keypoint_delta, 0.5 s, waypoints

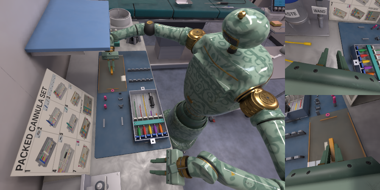R -157 691 685, 12 71 -70, -99 0 -17, 14. L 99 607 73, -70 71 8, 11 0 99, 28. Base. Camera 727, 7 82 57, 100 -9 0

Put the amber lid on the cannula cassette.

R503479498484500498511500504 L500500501499501499500501499 B500500500
